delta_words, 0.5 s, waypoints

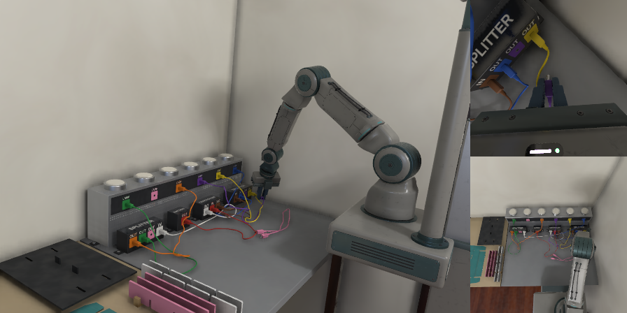R 153 526 1595, -9 93 36, 97 0 25, 12. Camera 573, 2 22 98, 100 -8 0

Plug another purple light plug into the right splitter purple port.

R up 3 away 6 tipaway 4 ccw 36 tipleft 3 close 12
